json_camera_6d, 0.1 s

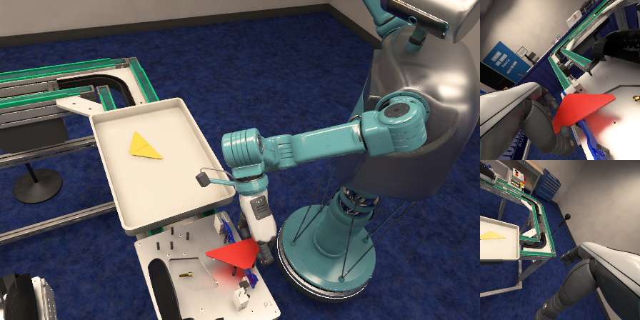R 53 -471 907, -12 67 73, -94 -31 13, 96, tips 15 -12 123, 21 106 124, 4 106 125. L 27 186 717, -10 71 70, -50 -64 58, 24, tips 17 -20 107, 17 -73 108, 7 -44 66. Camera 1644, 12 -67 -73
{"right": {"position": [0.053, -0.471, 0.907], "rotation": [-0.316, 0.671, -0.670, -0.942, -0.309, 0.133], "gripper": 0.096, "thumb": [0.015, -0.012, 0.123], "index": [0.021, 0.106, 0.124], "middle": [0.004, 0.106, 0.125]}, "left": {"position": [0.027, 0.186, 0.717], "rotation": [-0.858, 0.298, -0.419, -0.505, -0.642, 0.577], "gripper": 0.024, "thumb": [0.017, -0.020, 0.107], "index": [0.017, -0.073, 0.108], "middle": [0.007, -0.044, 0.066]}}

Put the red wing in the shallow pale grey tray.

{"right": {"position": [0.053, -0.471, 0.907], "rotation": [-0.316, 0.671, -0.671, -0.941, -0.310, 0.133], "gripper": 0.096, "thumb": [0.015, -0.012, 0.123], "index": [0.021, 0.106, 0.124], "middle": [0.004, 0.106, 0.125]}, "left": {"position": [0.015, 0.159, 0.711], "rotation": [-0.879, 0.268, -0.395, -0.467, -0.655, 0.594], "gripper": 0.009, "thumb": [0.017, -0.023, 0.106], "index": [0.017, -0.069, 0.107], "middle": [0.007, -0.044, 0.066]}}
